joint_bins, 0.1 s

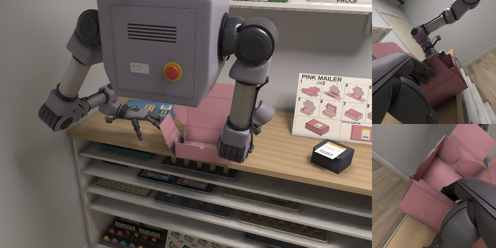R joints 4 -7 96 30 -102 -85, 387 -133 878, -3 -2 -100, -5 100 -2, 70, tips 15 5 125, 24 89 126, 5 90 125, -15 89 121, -37 90 109. L joints -11 33 103 101 -75 -85, 339 218 937, 8 -53 -84, -13 83 -54, 96, tips 15 12 123, 26 -106 124, 5 -103 126, -16 -106 122, -39 -101 104. Torso joints 680. Base. Camera -786 -328 1593, 85 29 -44, 33 -94 1

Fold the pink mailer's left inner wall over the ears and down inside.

128 128 128 128 128 128 196 128 128 128 128 128 128 128 128 128 128 128 128 128 128 128 132 121 122 133 122 124 255 128 128 128 128 128 128 128 127 127 128 128 128 128 128 128 128 128 128 128
